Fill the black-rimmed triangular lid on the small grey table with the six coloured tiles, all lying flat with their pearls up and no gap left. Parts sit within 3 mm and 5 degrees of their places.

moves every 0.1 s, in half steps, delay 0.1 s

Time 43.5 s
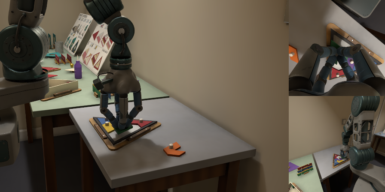C518 R486588459501600501474500597007t500487657i512500657m500513657r486500657e438469454

hold
hold
hold
R501502498
R500508497
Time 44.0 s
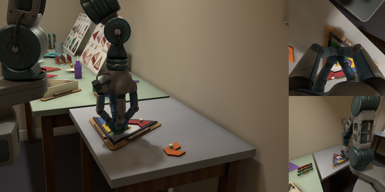C518 R484588459500600500469500595007t500487657i512500657m500513657r486500657e437469455

R498512499500502500500
R498512499
R500510500
R500510500e505506509
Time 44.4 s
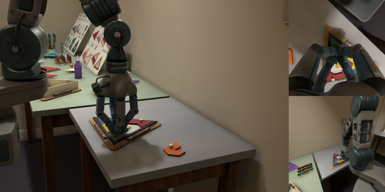C518 R484591459500600500470500595007t500487657i512500657m500513657r486500657e439469455

R500512500e506506512
R500512500e507506508
R501508498e506504505
R500506500e502504504
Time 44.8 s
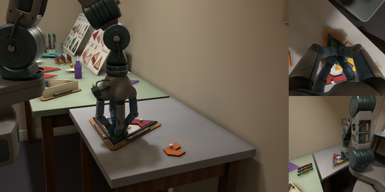C518 R484593459500600500470500595007t500487657i512500657m500513657r486500657e440470456

R499504502
R500502500m499493497
hold
hold
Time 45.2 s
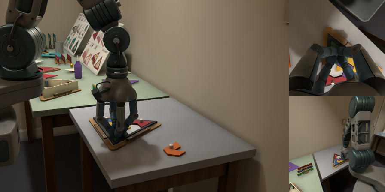C518 R484594459500600500470500595007t500487657i512500657m500513657r486500657e441471457

hold
Rt500502499i497500498m499496498r504500498
Rt500501500i499500500m500499500r501500500
Rt500498500i502500500m500502500r498500500
Rt500497500i503500500m500503500r497500500
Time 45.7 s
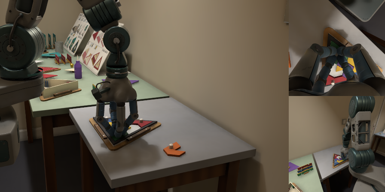C518 R484594459500600500470500595009t500486657i513500657m500514658r485500657e441470457

hold
Ri502500500m500502500
R500498500t500499500i502500500
R500494500m500501500
R501488498t500499500
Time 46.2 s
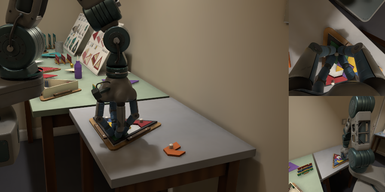C518 R484593459500600500470500595014t500484657i516500657m500517658r483500657e440470457

R507480498e483498505
R526474493
R558474482500498500500
R592482468
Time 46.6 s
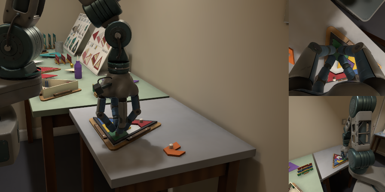C518 R487589458500600500470500595015t500483657i517500657m500517658r483500657e440470456

R612496461499496502500
R618508460500494500500
R616516462
R597518467501498498500
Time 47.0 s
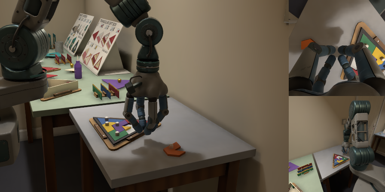C518 R507588450499600500467500594015t500483657i517500657m500517658r483500657e454474452

R563514478
R530508491500498497500
R511502499
R503500500
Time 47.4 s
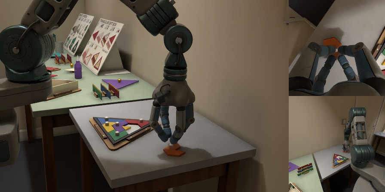C518 R522591445500600500466500594015t500483657i517500657m500517658r483500657e467480448

hold
hold
R499510502
R499520502
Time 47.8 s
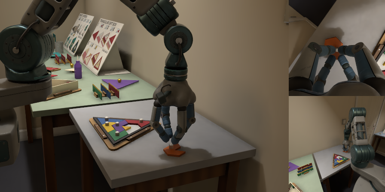C518 R522591445500600500466500594015t500483657i517500657m500517658r483500657e466480448

R500524500
R500520500
R500516500
R500510500
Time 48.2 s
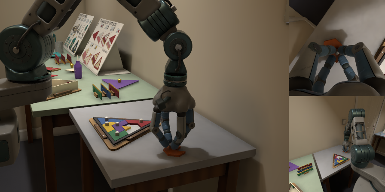C518 R522595445500600500466500594015t500483657i517500657m500517658r483500657e469481448

hold
hold
Rt500504500i496500500m500495499r504500500
hold
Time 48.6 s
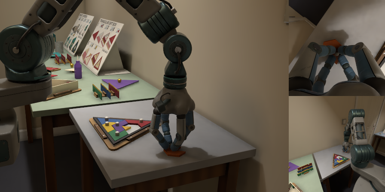C518 R522596445500600500466500594015t500483657i517500657m500517658r483500657e469482448

Rt500505500i496500500m500499499r504500500
Rt500499500m500500499r504500500
Rt500501499i498500499m500495498r502500499
Rt500504497i493500496m500490496r506500496
R500500500t500505498r506500496
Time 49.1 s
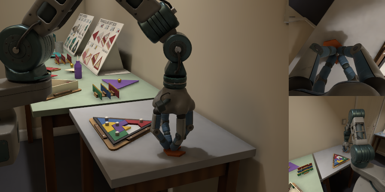C518 R522596445500600500466500594012t500485657i514500658m500516657r486500658e469482448

R500494500m500495498
R499482502500504500500t500503499i495500498m500496499r505500498
R498468503500510500500
R492462507500522500500m500496498
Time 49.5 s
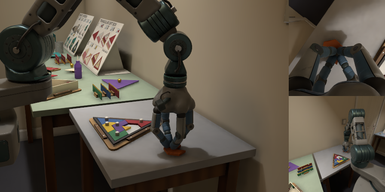C518 R522594446500600500468500595008t500487657i514500657m500513657r487500657e467480448

R489462511502538501500
R484470518502556501500
R480480522500572500500i494500497m500495497r506500497
R473492527499588502500
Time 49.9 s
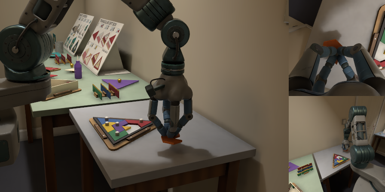C518 R520587448500600500493500600008t500487657i514500657m500513657r487500657e463478450

R468498531499602502500t500504498
R467500532500610500500
R467500535500610500500
R467500535502610501500
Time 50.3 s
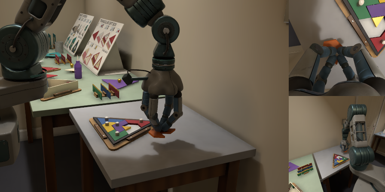C518 R514586454500600500559500581007t500487657i513500657m500513656r487500657e457476454

R467500532502612501500
R467500532499612502500
R467498532499612502500
R468500534500612500500
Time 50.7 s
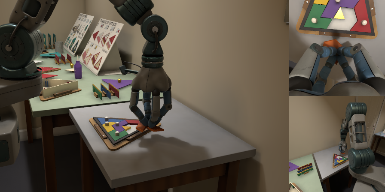C518 R506586462500600500600500504007t500487657i513500657m500513656r487500657e449475460

R467500532500610500500
R470502532500602500500e468502521
R473504527500590500500
R477506523500574500500
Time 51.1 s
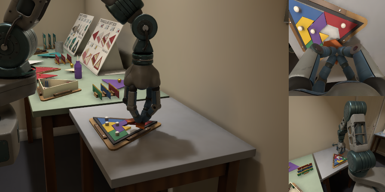C518 R500586469500600500575500433007t500487657i513500657m500513656r487500657e443476464

R485508516500558500500
R489508511500540500500
R492506507500524500500
R498504503
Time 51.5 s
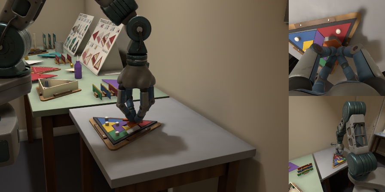C518 R496588472500600500545500410007t500487657i513500657m500513656r487500657e442476465

R500502500500504500500t500503499i495499497m500496498r504499498
Rt500502499i496499498m500497499r503499499
Ri496499498
Ri496499498r503499498
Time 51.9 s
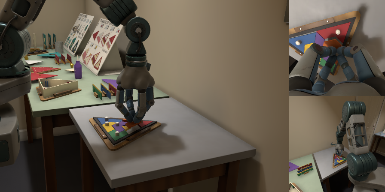C518 R496588473500600500541500409008t500486657i514500657m500513657r486500657e442476465

Ri496499498r504499498
R500504500500498500500
R500510500
R500512500500496500500
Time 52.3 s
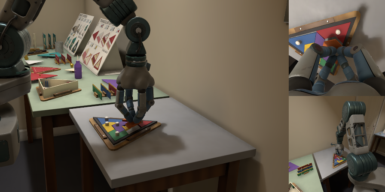C518 R496589473500600500542500409008t500486657i514500657m500513657r486500657e442476465

R500512500
R500510500
R500512500
R500512500
